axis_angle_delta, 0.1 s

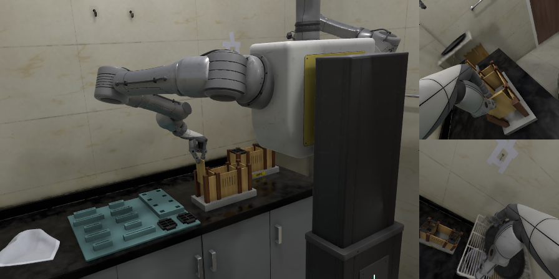R 634 -480 532, 0 0 -100, 99 -14 0, 104, tips 9 -10 133, 25 112 135, 7 113 135, -11 113 131. L 597 48 207, -1 -6 -100, -1 100 -6, 0, tips 17 -43 133, 18 -57 135, 7 -49 68, -11 -47 60. Base. Camera -608 692 647, 84 -48 -25, -51 -86 -5

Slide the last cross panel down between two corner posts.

right position: 0.0 0.0 0.0
left position: 0.0 0.1 -4.0; rotation: -0.16 -0.97 0.19 0.5; thumb: 0.4 -2.5 -1.1; index: 0.5 2.6 -1.3; middle: 0.0 0.1 0.0; ring: 0.0 0.1 0.0
base: 0.0 0.0 0.0
